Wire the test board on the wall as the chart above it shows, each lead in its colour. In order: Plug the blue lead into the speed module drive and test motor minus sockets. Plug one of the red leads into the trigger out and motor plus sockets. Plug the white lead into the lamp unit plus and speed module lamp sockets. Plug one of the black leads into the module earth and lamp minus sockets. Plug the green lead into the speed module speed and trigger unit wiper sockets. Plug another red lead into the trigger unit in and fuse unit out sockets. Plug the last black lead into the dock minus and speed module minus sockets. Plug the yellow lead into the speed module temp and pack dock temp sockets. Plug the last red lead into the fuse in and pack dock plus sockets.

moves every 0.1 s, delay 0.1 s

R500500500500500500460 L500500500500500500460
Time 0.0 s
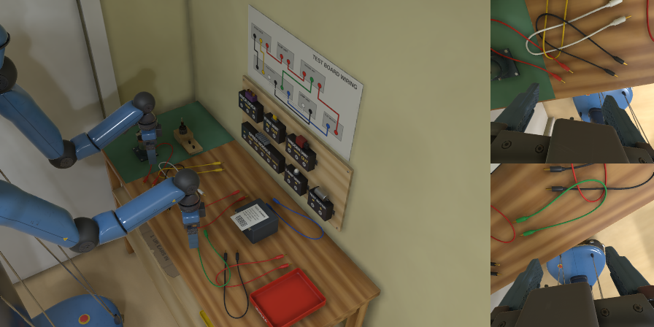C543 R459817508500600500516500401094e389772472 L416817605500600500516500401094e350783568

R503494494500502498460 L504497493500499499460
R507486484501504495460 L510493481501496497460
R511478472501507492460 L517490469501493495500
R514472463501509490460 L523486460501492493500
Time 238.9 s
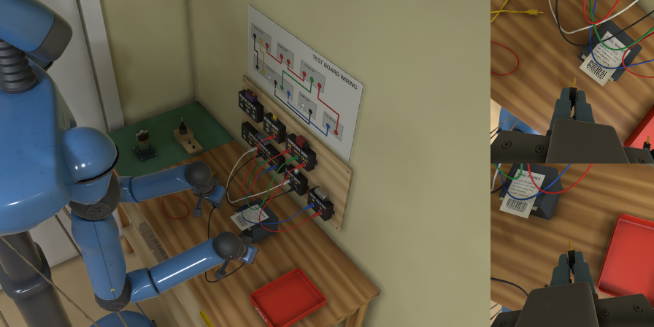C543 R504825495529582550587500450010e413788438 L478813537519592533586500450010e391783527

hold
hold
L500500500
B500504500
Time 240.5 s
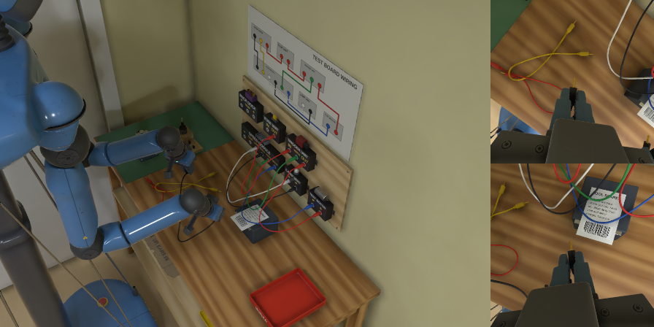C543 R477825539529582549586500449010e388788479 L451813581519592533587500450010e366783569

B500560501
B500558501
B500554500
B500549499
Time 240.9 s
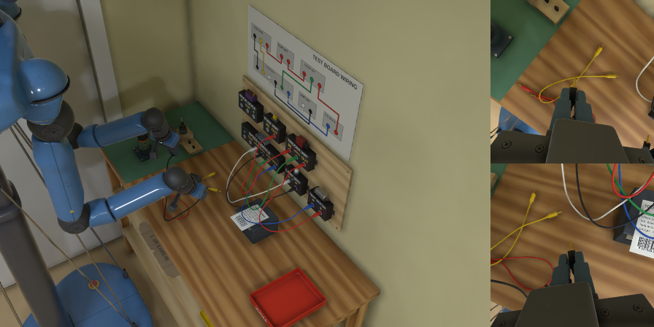C543 R463825562529582549586500449010e374788502 L437813604519592533587500450010e351783592

B500543500
B500537500
B501531500
B501523500
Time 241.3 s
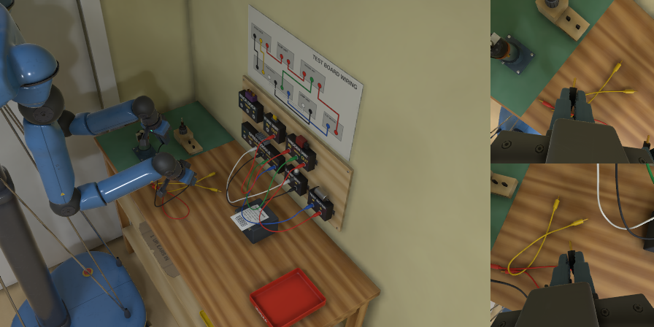C543 R453825578529582549586500449010e363788519 L427813620520592533587499450010e341783609

B500515500
hold
hold
hold
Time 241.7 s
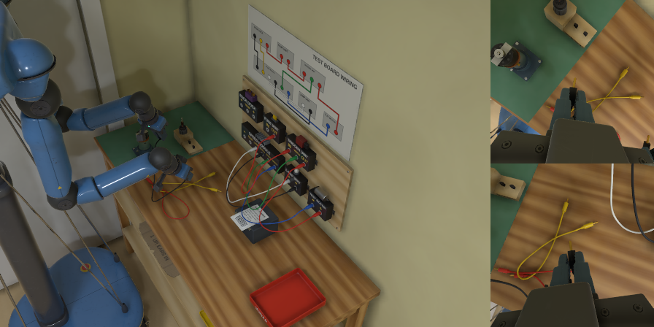C543 R450825583529582549586500449010e360788525 L424813625519593533587499450010e338783615

hold
hold
hold
R504499512500503500500 L504494511502503499500 B500500500
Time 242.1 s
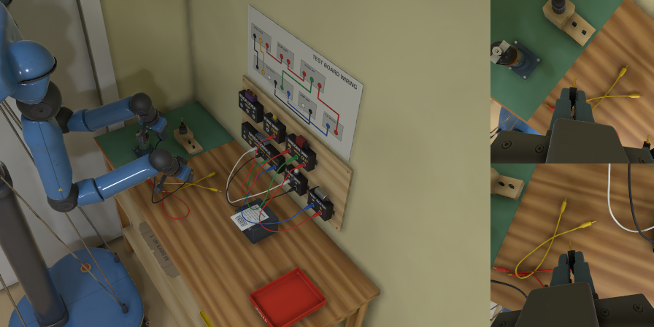C543 R451825582529582549586500449010e360788525 L425813624519592533587500450010e338783615

R511500522500507500500 L511489521505506497500
R518501531500510500500 L517484530507509495500
R521501538500513500500 L521480536508511494500
R522501542500514499500 L522479539508511494500
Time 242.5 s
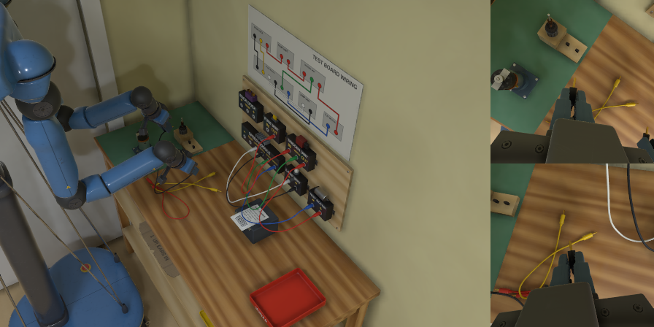C543 R457825592535582546580500439010e365788527 L430808634528588537581500441010e339783616

R522500543500514499500 L519480536508510494500
R522500543501513500500 L512486524505507496500
R522500542501513500500 L506493512503504498500
R523500538500512499500 L502497504
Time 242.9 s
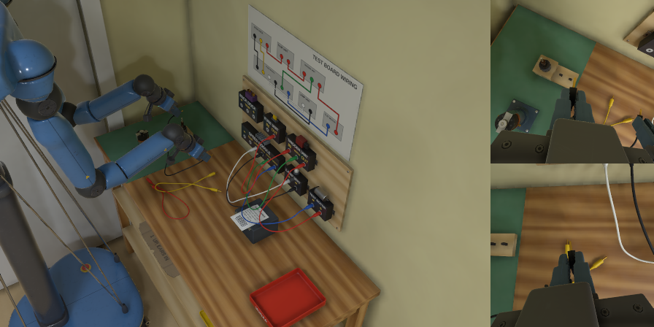C543 R467826611544582537565500424010e378787537 L438801647539583541572500431010e341782620

R524500536500511499500
R527500532501508500500
R529499529501505500500
R530499525
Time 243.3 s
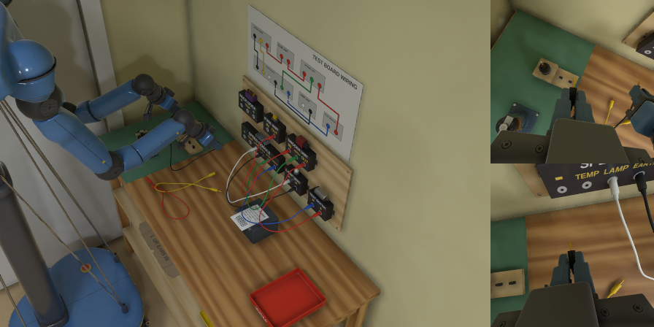C543 R479826626549581531553500415010e391781551 L438800647540582541572500430010e341782620

R531499521500501500500
R526499516
R519499511
R510500505
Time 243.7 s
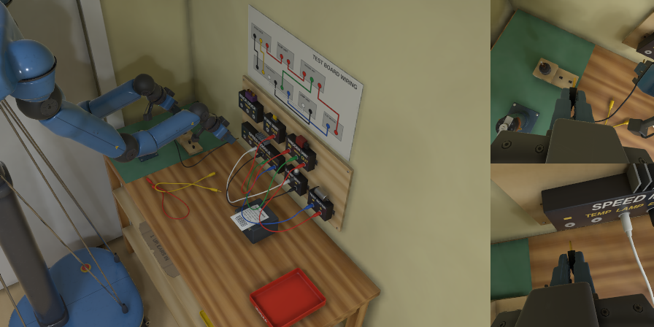C543 R491826635550581530552500415010e403772562 L438800647540582541572500430010e341782620

hold
R500499499
hold
hold
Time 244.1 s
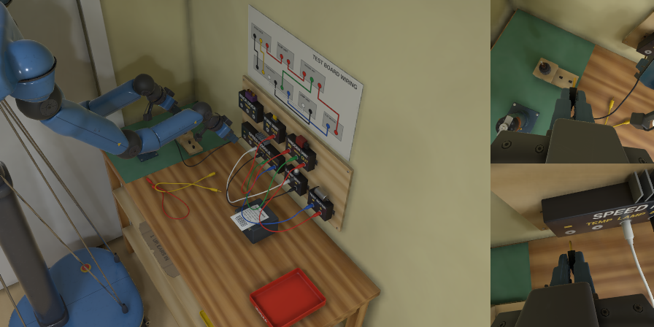C543 R493826636550581530552500415010e405770564 L438800647540582541572500430010e341782620

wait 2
R503500501
R506500501
R507500502
R506500502
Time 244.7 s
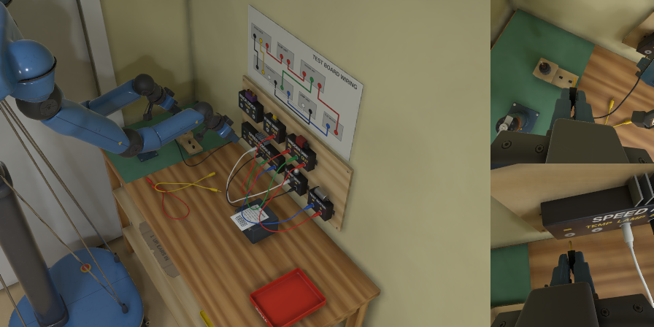C543 R494826636550581530552500415010e406769565 L438800647540582541572500430010e341782620

R505499503
R504500503
R504500503
R505499503
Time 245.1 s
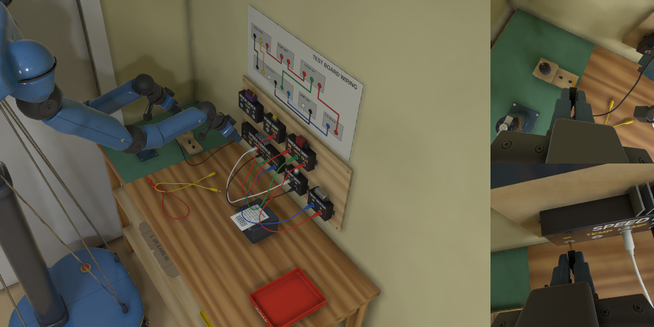C543 R496826637550581530552500415010e409766566 L438800647540582541572500430010e341782620

hold
R502499501500500500500 L501500500
hold
hold
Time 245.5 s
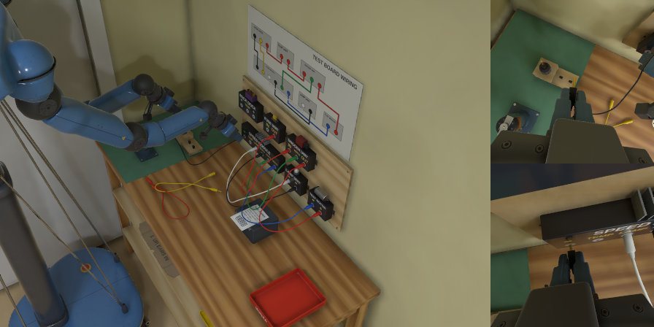C543 R497826638549582530552500415010e410765567 L438800647540582541572500430010e341782620

R504500502
R506500504
R508500505
R510499506
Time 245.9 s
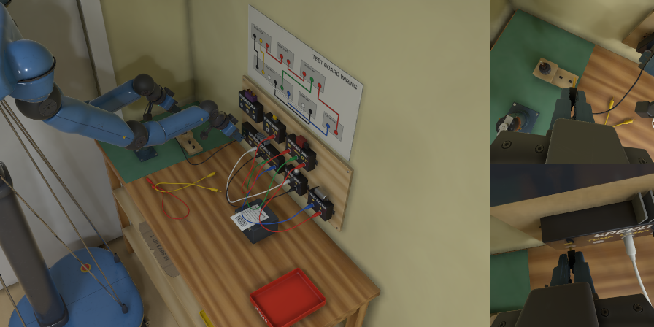C543 R498827638549582530552500415010e411763568 L438800647540582541572500430010e341782620

R512500507
R512500507
R511500506
hold
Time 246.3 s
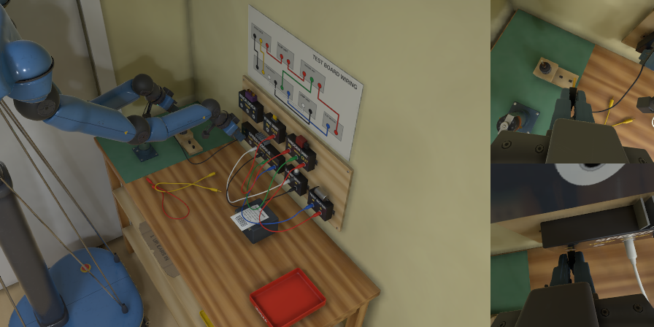C543 R499826639548583529552500415011e414760570 L437800646540582541572500430010e341782620

hold
R506500503
R503500502
R501500500
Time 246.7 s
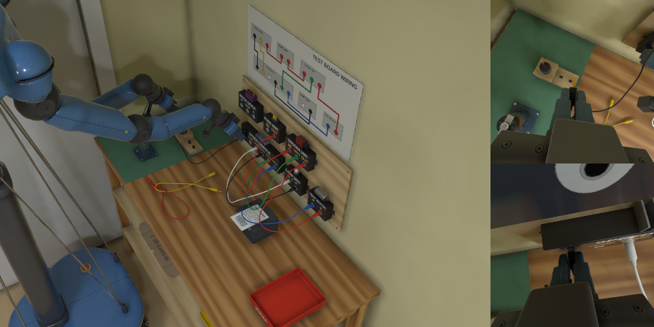C543 R500826639548583529552500415010e414760570 L437800647540582541572500430010e341782620

R498500499
R498500499
hold
hold
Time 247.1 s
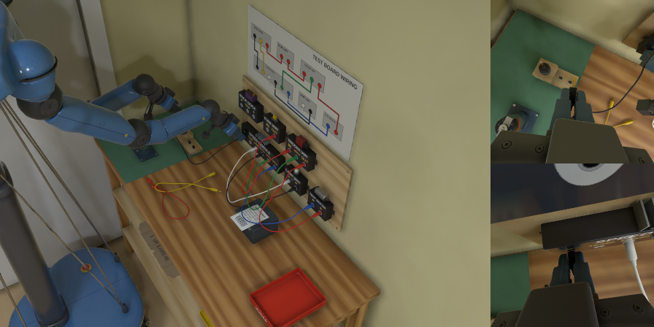C543 R500826639549582530552500415010e412763569 L438800647539582541572500430010e341782620

R498500499500500500512
hold
hold
hold
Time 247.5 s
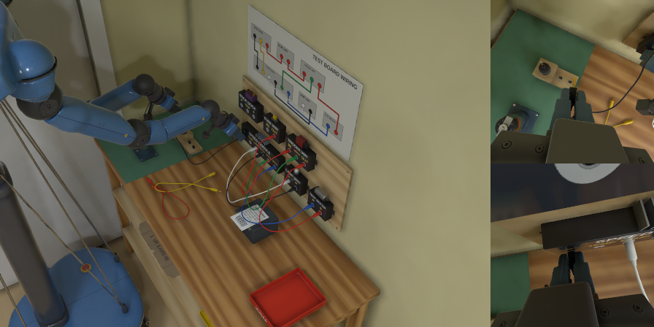C543 R500827639550581530552500415016e412763569 L438800647540582541572500430010e341782620

hold
hold
R498498499
R494495496
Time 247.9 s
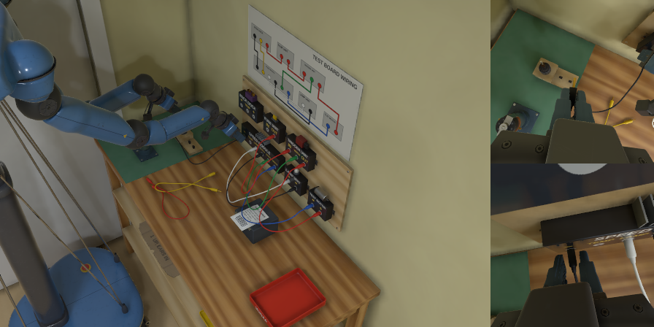C543 R499826639550581530552500415022e412763569 L438800647540582541572500430010e341782620

R486492491
R475490484
R468492477 L502498497500501499500
R466495470 L509496494500502499500
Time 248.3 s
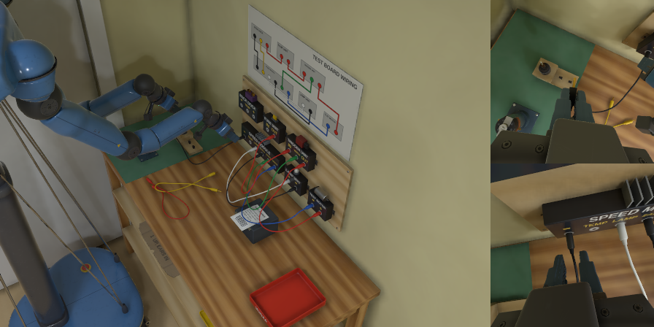C543 R493823635550581530552500415022e405770563 L438800647539582541572500430010e341782620

R473498464 L520494490500504500500
R486501458 L533491484500507500500
R499503455 L541489479500509500500
R509504453 L544488478500510500500
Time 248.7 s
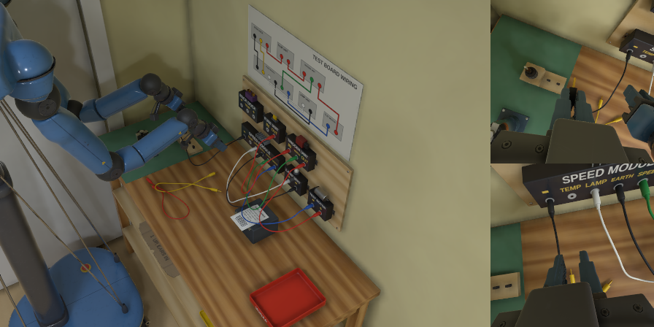C543 R481822617550581530552500415022e392781550 L449797641543582538566500425010e348780619

R513504455 L544488480500509500500
R512503460499500500500 L543489483499508500500
R509502471 L541490491499507500500
R505501485 L540493501500506500500
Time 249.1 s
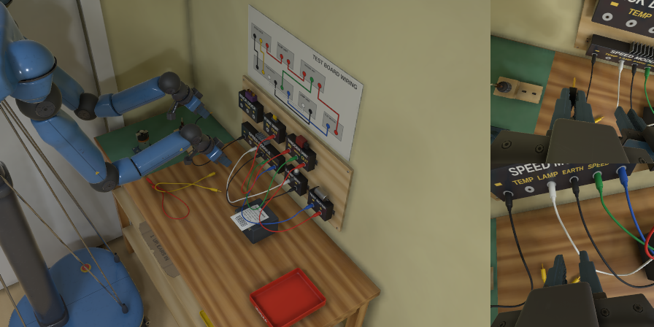C543 R486824599549582530552500415022e388784541 L468793633547582532556500417010e363770617

R502500495 L538496510
R500500499 L535498517500501499500
L530498518
L523499515
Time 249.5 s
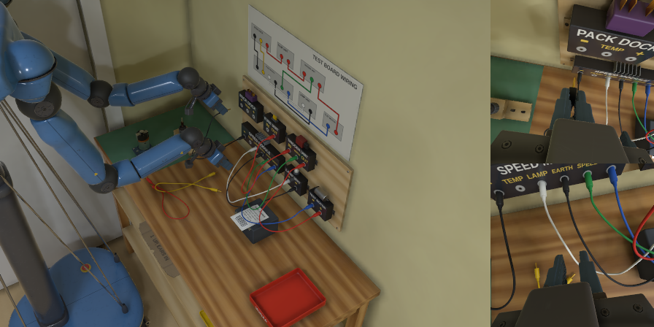C543 R487824596549582530552499415022e388784540 L484791637548582530552500415010e376758618

L514499510
L505499504
L500499501
hold
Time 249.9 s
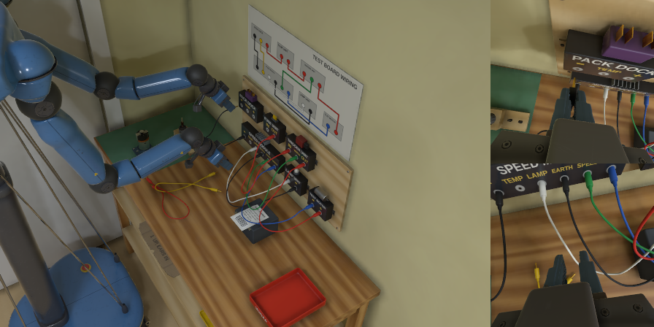C543 R487824596550582530552499415022e388784540 L490791640549582530552500415010e382751621

hold
hold
hold
L500500500
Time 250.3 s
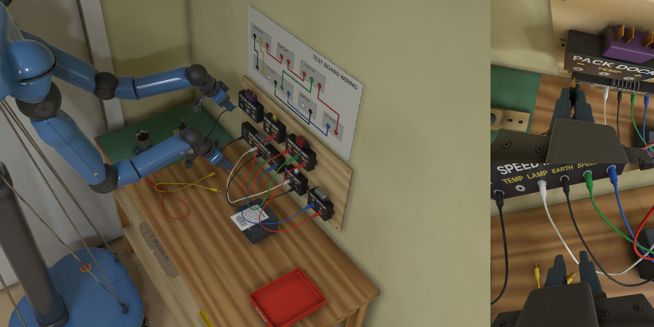C543 R487824596550582530552499415022e388784540 L490791640549582530552500415010e382751621

hold
L502500500
L505500501
L507500502
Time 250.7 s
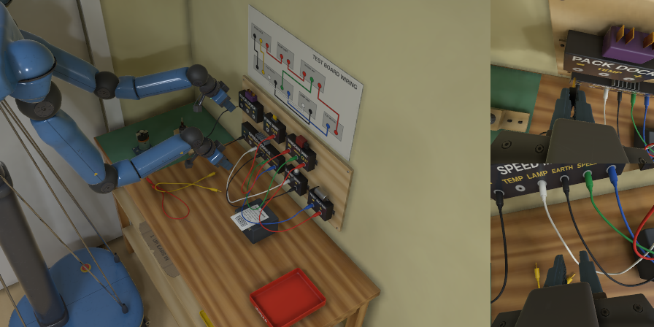C543 R486824596550582530552499415022e388784540 L491791641549582530552500415010e382751621

L507500503
L506500503
L505499503
L504499503
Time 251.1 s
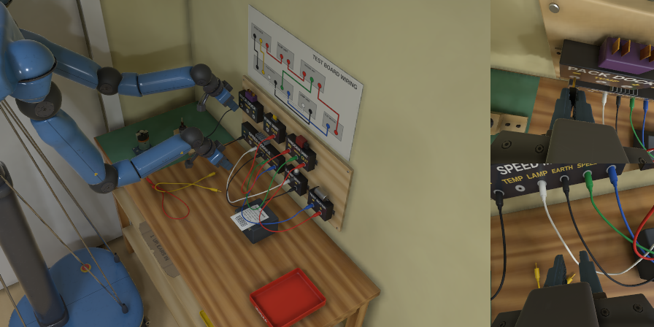C543 R487824596550582530552499415022e388784540 L494791642549582530552500415010e385747621

L504499503500501499500
L503500502
hold
hold
